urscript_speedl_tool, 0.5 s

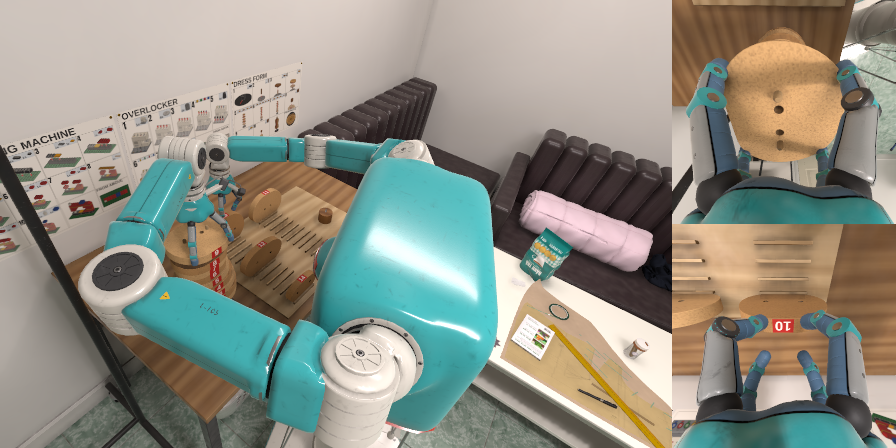R -264 752 902, 0 100 0, -98 0 -19, 51, tips 0 -32 123, 32 0 123, 0 33 123, -32 0 123. L -236 590 591, 1 100 1, 98 -1 19, 126, tips 0 71 123, 72 0 122, 0 -71 123, -68 0 124. Base. Camera 917, 9 65 76, 99 -13 0

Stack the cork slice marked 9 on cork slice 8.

speedl(in_tool([-0.003, -0.001, 0.086, -0.01, 0.00, 0.02]), a=5) # right
rq_move(152) # right
set_thumb([0.000, 0.000, 0.000]) # right
set_index([0.000, 0.000, 0.000]) # right
set_middle([0.000, 0.000, 0.000]) # right
set_ring([0.000, 0.000, 0.000]) # right
speedl(in_tool([-0.001, 0.000, 0.025, -0.02, -0.01, 0.00]), a=5) # left
rq_move(27) # left
set_thumb([0.000, 0.000, 0.000]) # left
set_index([0.000, 0.000, 0.000]) # left
set_middle([0.000, 0.000, 0.000]) # left
set_ring([0.000, 0.000, 0.000]) # left
set_base([0.000, 0.000, 0.000])
